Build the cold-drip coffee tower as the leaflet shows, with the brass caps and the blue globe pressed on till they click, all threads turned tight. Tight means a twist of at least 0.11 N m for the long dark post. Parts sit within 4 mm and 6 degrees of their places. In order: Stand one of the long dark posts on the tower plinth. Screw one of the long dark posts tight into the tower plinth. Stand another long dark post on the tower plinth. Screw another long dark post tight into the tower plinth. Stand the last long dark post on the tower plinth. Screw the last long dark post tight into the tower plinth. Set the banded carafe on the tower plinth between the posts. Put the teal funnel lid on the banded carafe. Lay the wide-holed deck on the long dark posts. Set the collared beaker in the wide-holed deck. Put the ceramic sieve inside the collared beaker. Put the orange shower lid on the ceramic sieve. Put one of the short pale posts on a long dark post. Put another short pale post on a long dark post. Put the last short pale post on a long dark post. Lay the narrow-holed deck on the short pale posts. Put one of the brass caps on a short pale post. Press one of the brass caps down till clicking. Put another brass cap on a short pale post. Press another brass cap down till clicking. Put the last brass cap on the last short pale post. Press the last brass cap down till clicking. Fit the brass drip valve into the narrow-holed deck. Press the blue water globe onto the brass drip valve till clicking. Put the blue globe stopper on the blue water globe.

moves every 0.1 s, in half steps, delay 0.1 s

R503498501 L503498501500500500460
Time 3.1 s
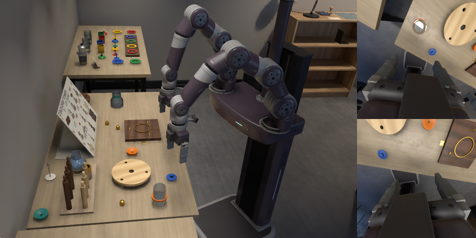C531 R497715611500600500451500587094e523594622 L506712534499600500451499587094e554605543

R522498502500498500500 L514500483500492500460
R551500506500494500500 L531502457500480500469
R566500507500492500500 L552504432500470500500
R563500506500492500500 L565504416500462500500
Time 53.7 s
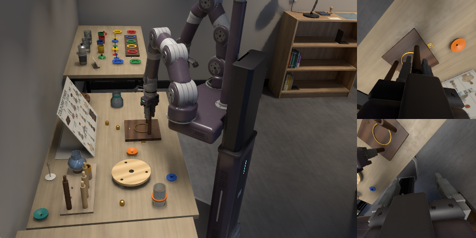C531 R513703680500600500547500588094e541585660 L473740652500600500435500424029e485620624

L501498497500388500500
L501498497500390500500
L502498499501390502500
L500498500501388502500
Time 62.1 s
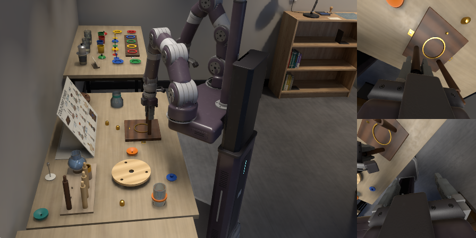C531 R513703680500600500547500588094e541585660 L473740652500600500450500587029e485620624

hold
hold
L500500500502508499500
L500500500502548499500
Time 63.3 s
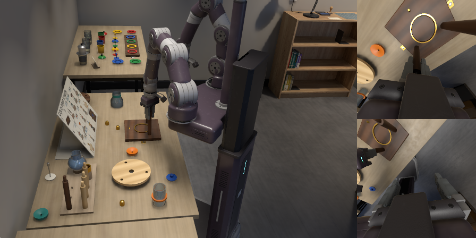C531 R513703680500600500547500588094e541585660 L473740652500600501576500565021e485620624

L500500500500612500500
L500500500500612500500
L500500500500610500500
L500500500500612500500
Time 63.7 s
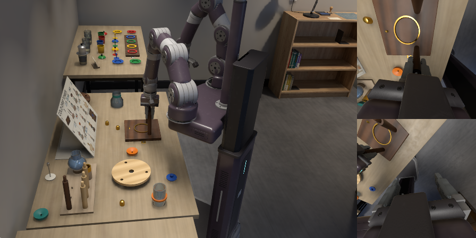C531 R513703680500600500547500588094e541585660 L473740652500600501600500497021e485620624

L500500500500612500500
L500500500500610500500
L500500500500610500500
L500500500500612500500
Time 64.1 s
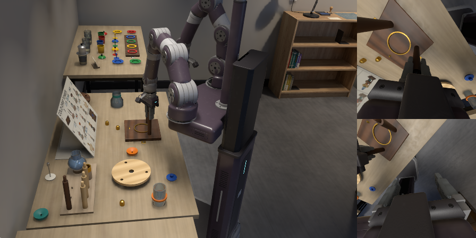C531 R513703680500600500547500588094e541585660 L473740652500600501557500418021e485620623

L500500500501612502500
L500500500501612502500
L500500500500612500500
L500500500501612502500
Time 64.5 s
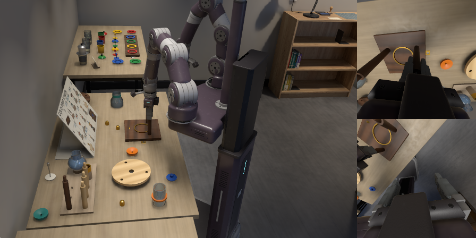C531 R513703680500600500547500588094e541585660 L473740652500600500477500403021e485620623

L500500500501602502500
L500500500500562500500
L500500500501522502500
L500500500501504502500
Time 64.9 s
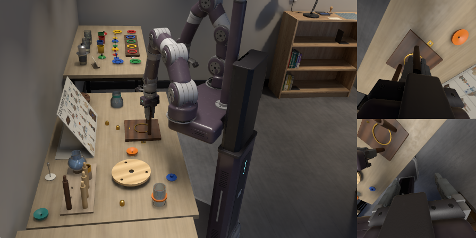C531 R513703680500600500547500588094e541585660 L473740652500600500422500438021e485620624

hold
L500500500501500502510
L500500500501500502508
hold
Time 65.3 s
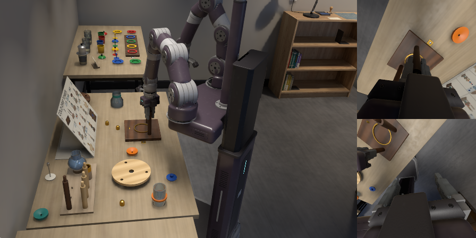C531 R513703680500600500547500588094e541585660 L473740652500600500419500442021e485620624

L501498497
L501498497500492500500
L501498497500452500500
L501498497500412500500
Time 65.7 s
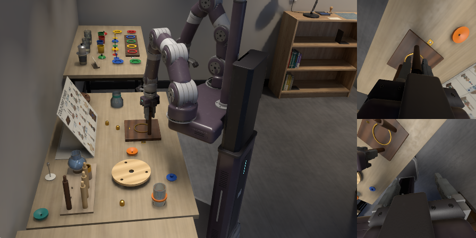C531 R513703680500600500547500588094e541585660 L473741652500600500420500440029e485620624

L501498497500394500500
L501498497500390500500
L501498497500388500500
L501498497501390502500
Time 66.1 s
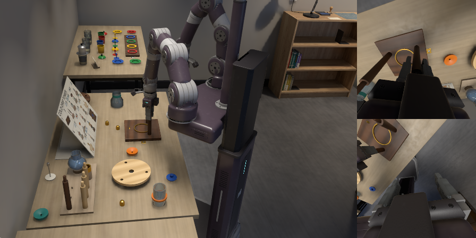C531 R513703680500600500547500588094e541585660 L473741652500600500482500402029e485620624

L501498497501390502500
L502500499500390500500
L502500499500390500500
L501498497500390500500
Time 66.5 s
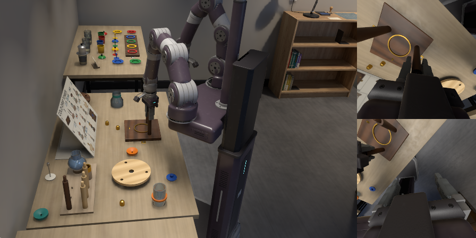C531 R513703680500600500547500588094e541585660 L473740652500600501552501415029e485620623

L501498497500390500500
L501498497500390500500
L501498497500390500500
L502498499501390502500
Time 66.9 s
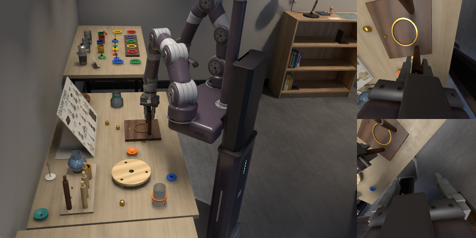C531 R513703680500600500547500588094e541585660 L473741652500600500598500482029e485621623

L500498500501390502500
L501498497502390499500
L501498497502390499500
L501498497500390500500
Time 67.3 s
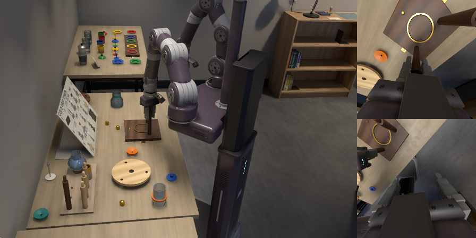C531 R513703680500600500547500588094e541585660 L473740652500600500572500569029e485620623

L502498499500390500500
L502500499500390500500
L501500497500390500500
L499498498501390502500
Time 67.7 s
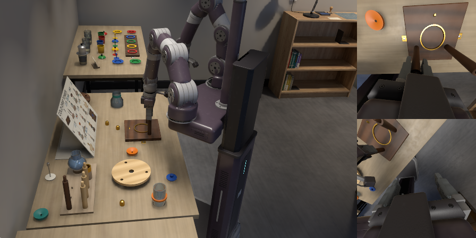C531 R513703680500600500547500588094e541585660 L473740652500600500508500600029e485621623

L499498498501390502500
L502498499500396500500
Re502500499 L502498499500436500500e497496506
hold
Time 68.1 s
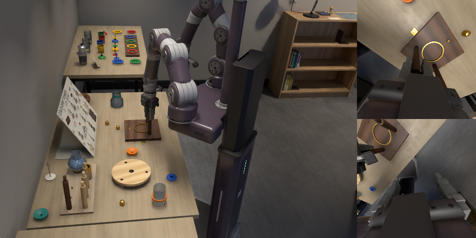C531 R513703680500600500547500588094e541585660 L473741652500600500426500567029e485621623

hold
L501498497503500501471
hold
L500498500500500500500
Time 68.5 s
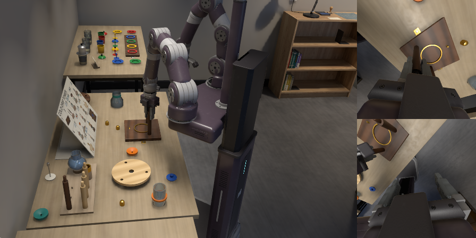C531 R513703680500600500547500588094e541585660 L473741652500600500419500559024e485620624

hold
L499498498500508500500
L499498498500546500500
L499498498500588500500
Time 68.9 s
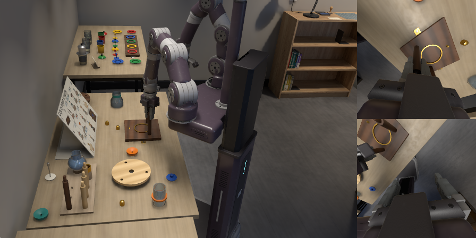C531 R513703680500600500547500588094e541585660 L473741652500600500421500561021e485620624

L499498498500608500500
L499498498500612500500
L500498500500610500500
L500498500500612500500
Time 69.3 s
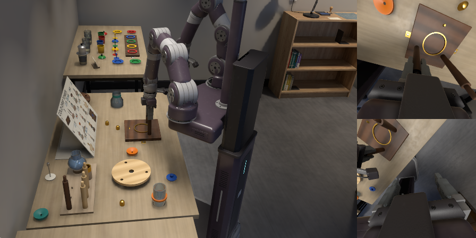C531 R513703680500600500547500588094e541585660 L473741652500600500472500596021e485620624

L500498500500612500500
L500498500500610500500
L500498500500612500500
L500498500500612500500
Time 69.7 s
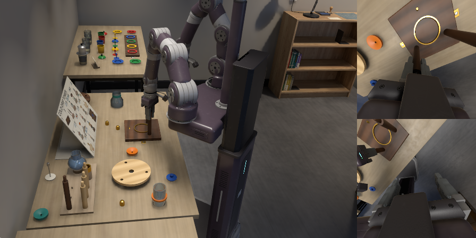C531 R513703680500600500547500588094e541585660 L473741652500600501552500585021e485620624

L500498500500612500500
L500498500500612500500
L500498500500610500500
L500498500500612500500
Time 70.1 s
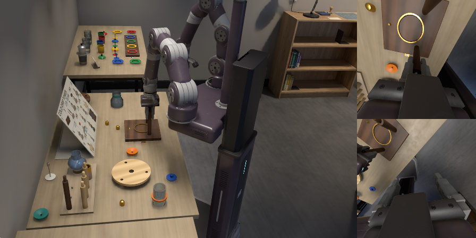C531 R513703680500600500547500588094e541585660 L473741651500600501600500508021e485620624

L500498500500612500500
L500498500500612500500
L500498500500610500500
L500498500500610500500
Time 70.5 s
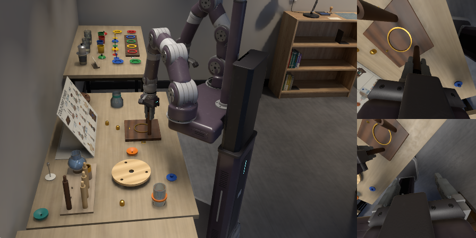C531 R513703680500600500547500588094e541585660 L473741652500600501572500431021e485620624

L500498500500612500500
L500498500500614500500
L500498500501614502500
L500498500501612502500
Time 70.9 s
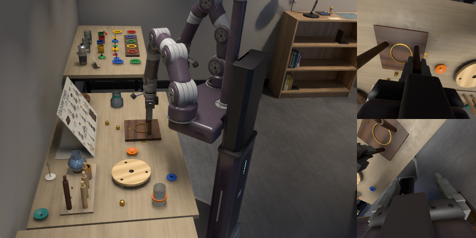C531 R513703680500600500547500588094e541585660 L473741652500600500498500400021e485620624

L502498499500612500500
L502498499500606500500
L502498499500566500500
L501500497500524500500
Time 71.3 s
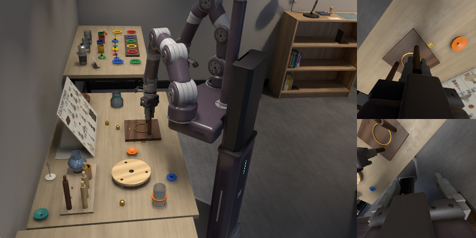C531 R513703680500600500547500588094e541585660 L473741652500600501426500433021e485620624

hold
hold
L501500497500502500513
hold
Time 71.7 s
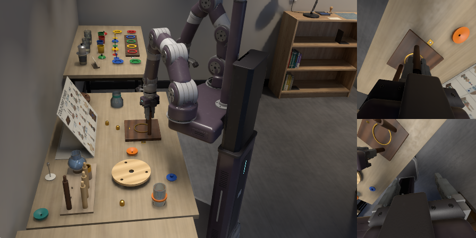C531 R513703680500600500547500588094e541585660 L473741652500600501420500441021e485620624

hold
hold
L502494499
L501476497
L501454497
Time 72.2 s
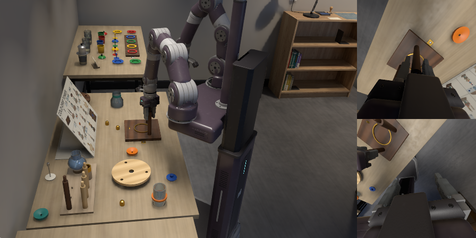C531 R513703680500600500547500588094e541585660 L473741652500600501419500441034e485620624

L501434497
L499422494500496500500
L490420478500476500500
L478428457498450501500
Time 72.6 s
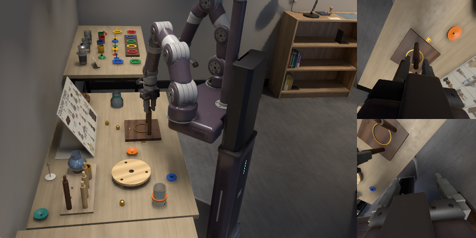C531 R513703680500600500547500588094e541585660 L473728651500600501420500440034e487610618

L463458429497428499500
L451486408499414498500
L448498399500410500500
L447500397498408501508
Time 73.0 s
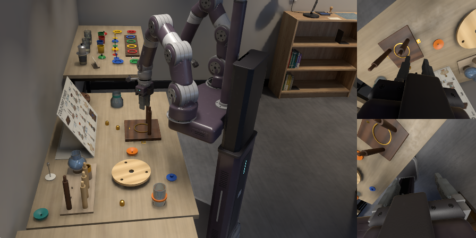C531 R513703680500600500547500588094e541585660 L465718638500600501457501410034e484601606

L447500397498408501500
L447502397498408501500
L448502399498408501500
L448500399497408502500
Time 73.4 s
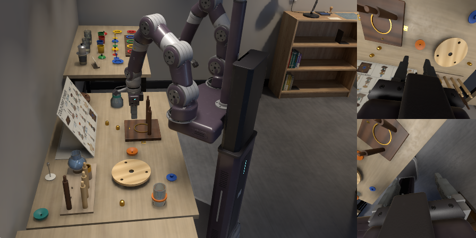C531 R513703680500600500547500588094e541585660 L453718616500600501525501403042e477599594

L445500398496408500500
L445500398497408499500
L446502400498408501500
L447502397497408502500
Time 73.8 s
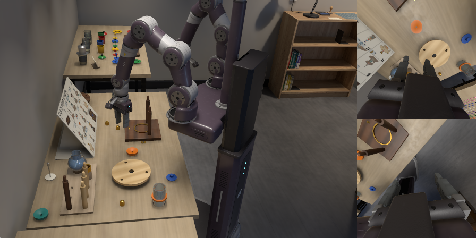C531 R513703680500600500547500588094e541585660 L441718594500600501581500441042e469598582

L447500397497408502500
L445500398498408501500
L446502400498408501500
L445502398496406500500
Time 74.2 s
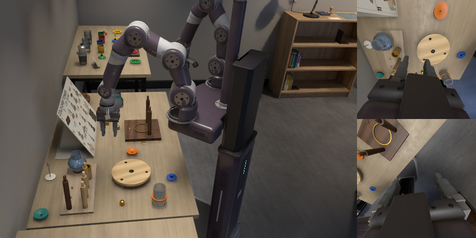C531 R513703680500600500547500588094e541585660 L431719575500600501600500497042e463600568

L445500398496406500500
L445500398498408501500
L445500398498410501500
L445500398498408501500
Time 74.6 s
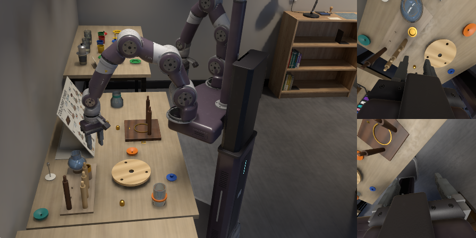C531 R513703680500600500547500588094e541585660 L417719550500600501573499568042e457605556

L446500400497408502500
L445502398497408502500
L449502400498410501500
L452500406498414501500
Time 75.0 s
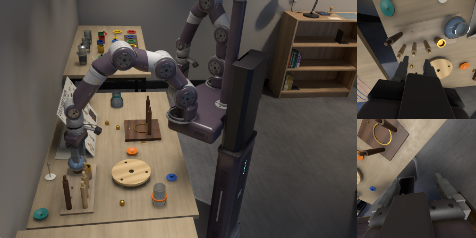C531 R513703680500600500547500588094e541585660 L405719528500600501514499599042e452613544

L461500426498432501500
L473500448498452501500
L488498475498474501500
L498498492
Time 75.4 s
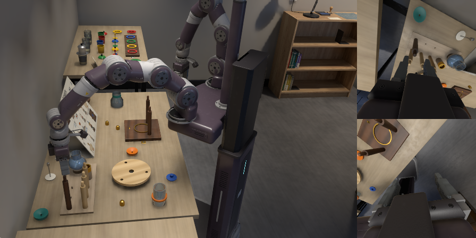C531 R513703679500600500547500588094e541585660 L397720513500600501467499594042e448622535

hold
hold
hold
hold
L504498503
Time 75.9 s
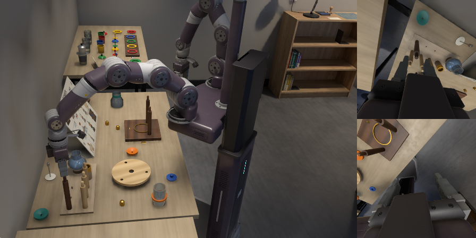C531 R513703679500600500547500588094e541585660 L396720511500600500460500592042e448623535

hold
hold
hold
L501522502
L501550502
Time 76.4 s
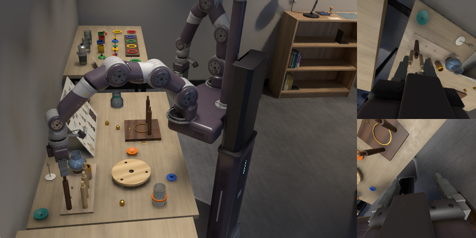C531 R513703680500600500547500588094e541585660 L396720511500600500460500592042e448623535

L501562502501500502500
L503562501
L503560501
L503552501
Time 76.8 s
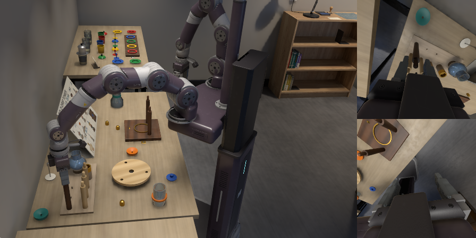C531 R513703679500600500547500588094e541585660 L396731511500600501460499592042e445631533

L503538501
L501524502498500501470
L501510502
L503502501
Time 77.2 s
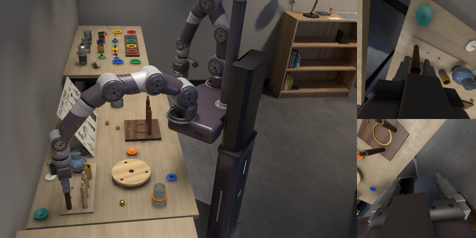C531 R513703679500600500547500588094e541585660 L396741511500600501460499592039e443638533

hold
hold
hold
L504476503
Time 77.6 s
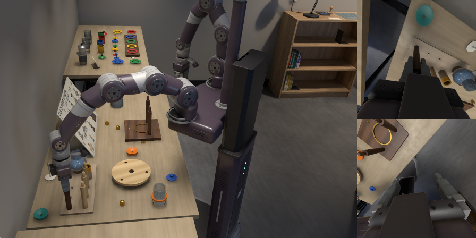C531 R513703680500600500547500588094e541585660 L396742511499600500460500592021e443638533

L503448505500496500500
L502418515500486500500
L501402531500478500500
L500408557502474499500
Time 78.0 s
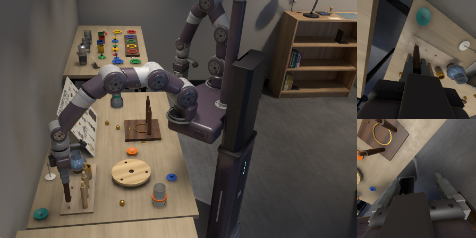C531 R513703679500600500547500588094e541585660 L396730513499600500454500589021e445630535

L497424580502472499500
L495446597500472500500
L496464608500474500500
L500474615502474499500
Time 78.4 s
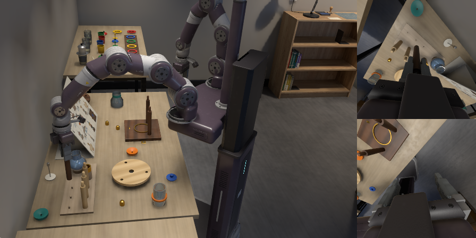C531 R513703680500600500547500588094e541585660 L394716531499600499437500577021e448617545

L504476614502474499500
L508482612502474499500
L513486614502472499500
L518490614500472500500
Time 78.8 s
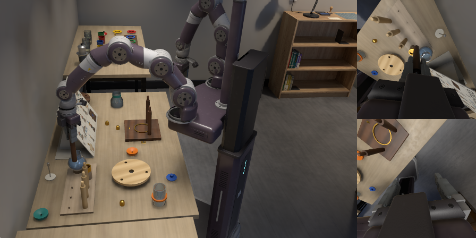C531 R513703680500600500547500588094e541585660 L395712556500600500423500563021e449611558

L521492612501474502500
L524496613501474502500
L530500611502474499500
L535504611502474499500
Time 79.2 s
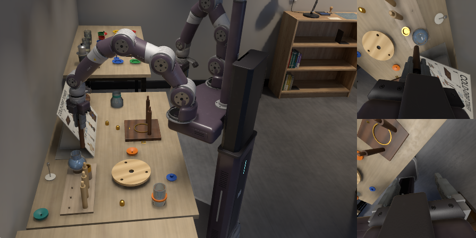C531 R513703680500600500547500588094e541585660 L398711578499600499413500549021e452609572

L538506609503474501500
L542510607503472501500
L545514605500472500500
L548516602500474500500
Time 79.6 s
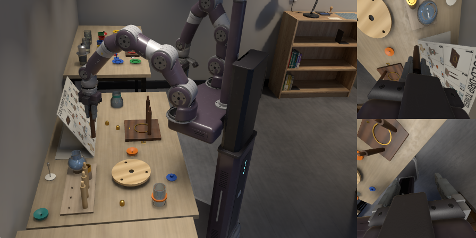C531 R513703680500600500547500588094e541585660 L406713602499600500405500530021e455608584

L550518602503474501500
L553522599503474501500
L556524597502474499500
L558524596502474499500
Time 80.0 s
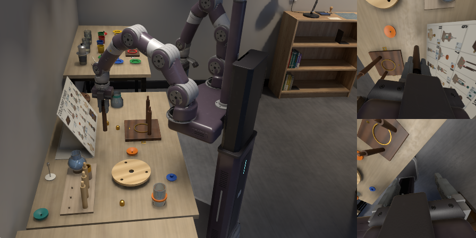C531 R513703680500600500547500588094e541585660 L418718626500600499400500508021e459611597

L560528595503472501500
L561530592503472501500
L563532588502474499500
L563530584502474499500
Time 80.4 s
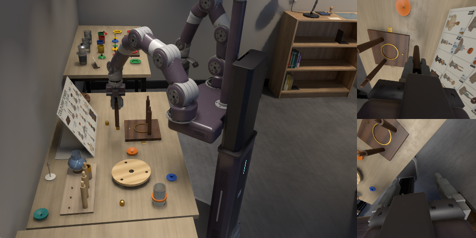C531 R513703680500600500547500588094e541585660 L431724647500600499401500488021e465617610

L562530578503476501500
L550524561501482502500
L535518542500486500500
L519508522502492499500
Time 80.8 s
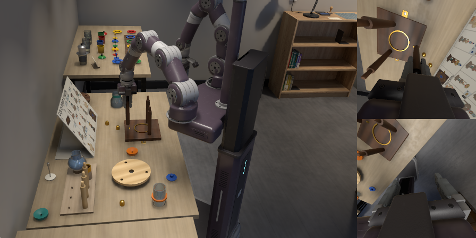C531 R513703680500600500547500588094e541585660 L443730662500600499404499472021e471623621

L506500506
hold
hold
hold
hold
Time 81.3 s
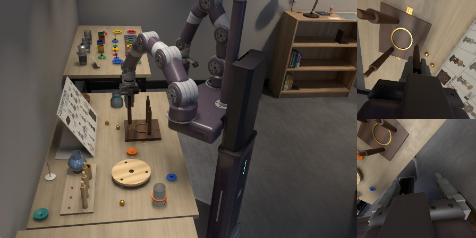C531 R513703680500600500547500588094e541585660 L445731664500600500405500470021e472625623

L498498497
hold
hold
hold
L503506496501500502500
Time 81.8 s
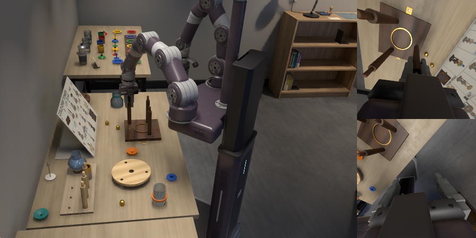C531 R513703680500600500547500588094e541585660 L444731664500600500405500470021e472625622

L502512495504500503500
L502518495
L501520497
L501520497
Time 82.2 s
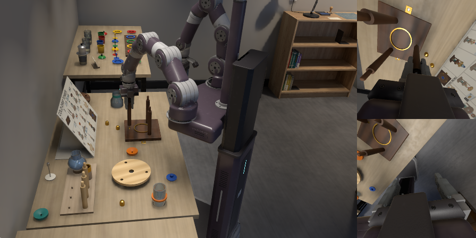C531 R513703680500600500547500588094e541585660 L444734663499600501405500470021e472626623

L501518497
L501516497
L500514500
hold
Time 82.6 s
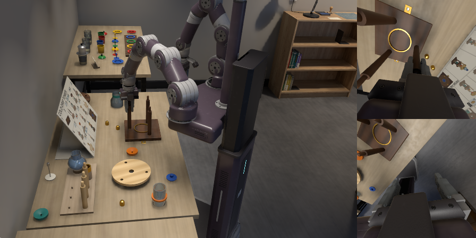C531 R513703680500600500547500588094e541585660 L444738663499600501405500470021e471629624

L500504500
hold
hold
L500504500500546500500
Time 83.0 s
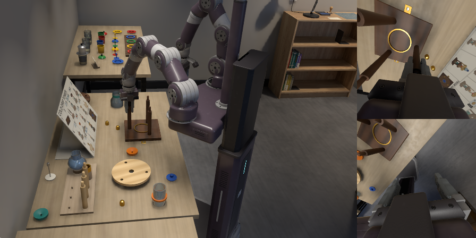C531 R513703680500600500547500588094e541585660 L444739663499600501405500470021e471630624

L500504500498592501500
L500504500499608503500
L500504500499610503500
L500504500499610503500
